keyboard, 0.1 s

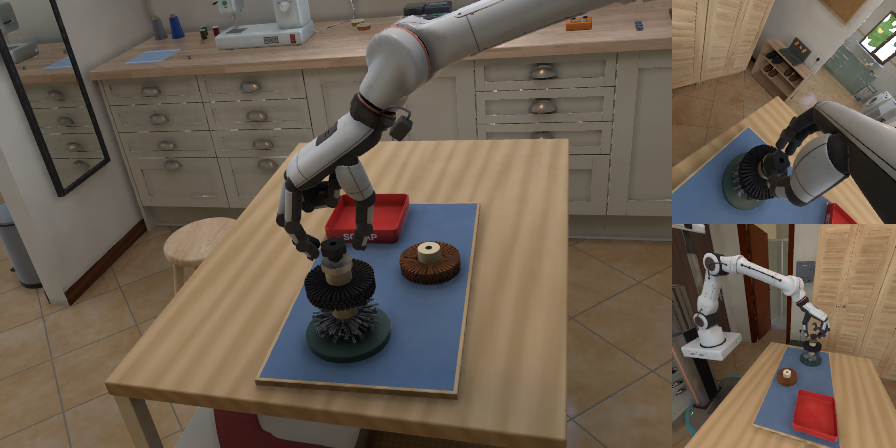R -76 506 841, 1 100 0, -100 1 5, 48, tips 21 32 177, 34 101 178, 9 102 178, -14 57 94, -30 56 84. Camera 1558, -7 49 87, 99 14 0

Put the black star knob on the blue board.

> d1 e5 x1
